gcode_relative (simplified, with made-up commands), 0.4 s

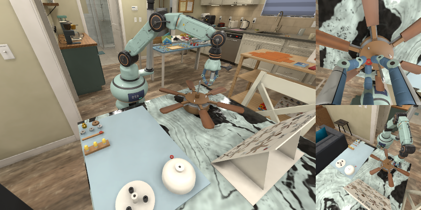R 519 305 188, 0 0 -100, -18 -98 0, 12, tips 0 -14 147, 13 8 147, -12 7 146. Base. Camera 1038 -375 574, -70 42 -57, 52 86 0

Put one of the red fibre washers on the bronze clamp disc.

G91 G1 X0.0 Y0.9 Z-52.9 A0.0 B0.0 C0.0 S0.0
M100 (middle) 0.6 1.4 0.0
